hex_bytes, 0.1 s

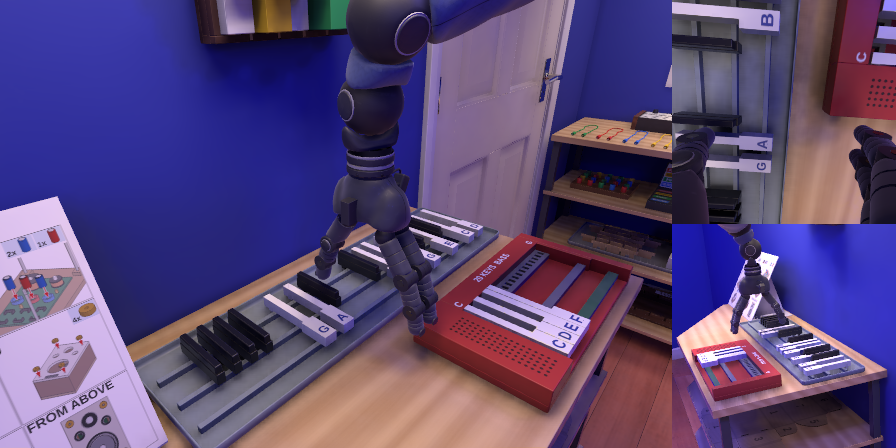R 38 357 524, 0 100 0, 73 0 -68, 152, tips 0 -92 176, 15 91 178, -15 91 178. Base. Camera 438, -1 43 90, 100 3 0

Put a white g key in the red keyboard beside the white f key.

73074B822800800800000800800800800800800800800800800800800
